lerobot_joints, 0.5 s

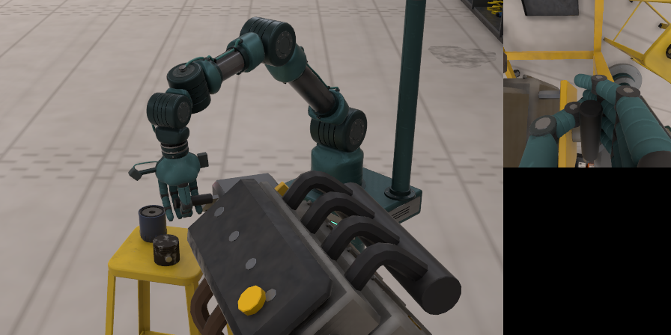R joints -7 40 68 -11 76 132, 669 105 985, -8 4 -100, -41 -91 0, 0, tips 0 -2 141, 35 -6 141, 12 2 147, -12 2 147, -35 0 145. Camera 1616 1356 1803, -62 -67 -41, -73 68 0
{"j1.pos": -6.7, "j2.pos": 40.4, "j3.pos": 68.1, "j4.pos": -11.4, "j5.pos": 75.8, "j6.pos": 132.0, "grip.pos": 0, "thumb_x.pos": 0.0, "thumb_y.pos": -2.3, "thumb_z.pos": 140.7, "index_x.pos": 34.5, "index_y.pos": -6.2, "index_z.pos": 141.4, "middle_x.pos": 11.5, "middle_y.pos": 2.4, "middle_z.pos": 146.7, "ring_x.pos": -11.5, "ring_y.pos": 2.2, "ring_z.pos": 147.1, "little_x.pos": -34.5, "little_y.pos": 0.3, "little_z.pos": 145.0}

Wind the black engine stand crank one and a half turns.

{"j1.pos": 1.6, "j2.pos": 32.8, "j3.pos": 78.8, "j4.pos": -8.1, "j5.pos": 73.9, "j6.pos": 121.0, "grip.pos": 0, "thumb_x.pos": 0.0, "thumb_y.pos": -3.4, "thumb_z.pos": 140.8, "index_x.pos": 34.5, "index_y.pos": -4.2, "index_z.pos": 142.3, "middle_x.pos": 11.5, "middle_y.pos": 3.2, "middle_z.pos": 146.8, "ring_x.pos": -11.5, "ring_y.pos": 2.8, "ring_z.pos": 147.0, "little_x.pos": -34.5, "little_y.pos": 1.3, "little_z.pos": 145.4}
